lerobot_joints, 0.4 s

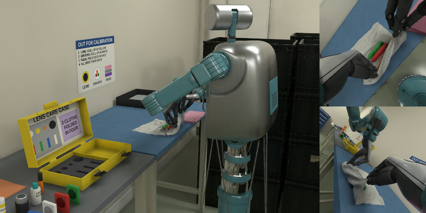R joints 25 69 -61 127 41 -2 9, 364 -130 902, 28 48 -83, 46 69 56, 0, tips 15 42 126, 23 50 126, 4 46 125. L joints 61 15 -84 113 40 -99 87, 340 -3 864, -35 3 -94, -94 7 35, 0, tips 14 -45 125, 22 -50 125, 4 -45 124. Torso joints 326. Base. Camera -439 1684 1462, 44 -86 -26, -89 -46 1
{"right_j1.pos": 25.5, "right_j2.pos": 69.0, "right_j3.pos": -61.3, "right_j4.pos": 126.7, "right_j5.pos": 40.6, "right_j6.pos": -2.1, "right_j7.pos": 9.1, "right_grip.pos": 0, "right_thumb_x.pos": 15.2, "right_thumb_y.pos": 42.5, "right_thumb_z.pos": 125.5, "right_index_x.pos": 22.7, "right_index_y.pos": 50.4, "right_index_z.pos": 125.7, "right_middle_x.pos": 4.3, "right_middle_y.pos": 45.9, "right_middle_z.pos": 124.8, "left_j1.pos": 60.8, "left_j2.pos": 15.1, "left_j3.pos": -84.0, "left_j4.pos": 113.4, "left_j5.pos": 39.7, "left_j6.pos": -99.1, "left_j7.pos": 86.7, "left_grip.pos": 0, "left_thumb_x.pos": 13.7, "left_thumb_y.pos": -44.8, "left_thumb_z.pos": 124.7, "left_index_x.pos": 22.1, "left_index_y.pos": -49.5, "left_index_z.pos": 125.4, "left_middle_x.pos": 4.4, "left_middle_y.pos": -45.3, "left_middle_z.pos": 124.3, "t1.pos": 325.5, "forward.pos": 0.0, "left.pos": 0.0, "turn_left.pos": 0.0}

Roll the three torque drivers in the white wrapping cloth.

{"right_j1.pos": 25.4, "right_j2.pos": 69.0, "right_j3.pos": -61.1, "right_j4.pos": 126.8, "right_j5.pos": 40.6, "right_j6.pos": -2.2, "right_j7.pos": 9.1, "right_grip.pos": 0, "right_thumb_x.pos": 18.9, "right_thumb_y.pos": 75.2, "right_thumb_z.pos": 110.3, "right_index_x.pos": 18.0, "right_index_y.pos": 28.2, "right_index_z.pos": 114.9, "right_middle_x.pos": 5.1, "right_middle_y.pos": 36.6, "right_middle_z.pos": 119.4, "left_j1.pos": 60.8, "left_j2.pos": 15.5, "left_j3.pos": -84.0, "left_j4.pos": 114.3, "left_j5.pos": 39.1, "left_j6.pos": -99.1, "left_j7.pos": 87.1, "left_grip.pos": 0, "left_thumb_x.pos": 18.9, "left_thumb_y.pos": -74.4, "left_thumb_z.pos": 110.1, "left_index_x.pos": 18.7, "left_index_y.pos": -28.7, "left_index_z.pos": 115.3, "left_middle_x.pos": 5.1, "left_middle_y.pos": -37.3, "left_middle_z.pos": 119.8, "t1.pos": 325.5, "forward.pos": -0.1, "left.pos": -0.1, "turn_left.pos": 0.0}
